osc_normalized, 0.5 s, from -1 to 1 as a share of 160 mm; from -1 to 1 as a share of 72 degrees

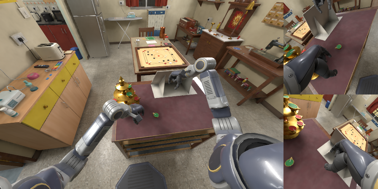R 563 -292 1067, -3 9 -100, 94 34 0, 31, tips 15 15 124, 15 78 125, 6 43 74, -10 40 66, -21 39 60. L 393 -41 975, -13 -16 -98, -79 62 1, 34, tips 15 -13 124, 15 -80 126, 7 -43 74, -10 -40 66, -22 -39 60. Base. Head -8 48. Camera 112 -12 1509, 66 -9 -74, -14 -99 0

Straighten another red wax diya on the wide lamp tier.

[0.000, 0.000, 0.000, 0.000, 0.000, 0.000, 0.35, 0.000, 0.000, 0.000, 0.000, 0.000, 0.000, 0.000, 0.000, 0.000, 0.000, 0.000, 0.000, 0.000, 0.000, 0.000, 0.219, -0.640, -0.255, -0.017, 0.020, -0.168, 0.29, 0.000, 0.000, 0.000, 0.000, 0.000, 0.000, 0.000, 0.000, 0.000, 0.000, 0.000, 0.000, 0.000, 0.000, 0.000, 0.000, 0.000, 0.000, 0.000, 0.000]
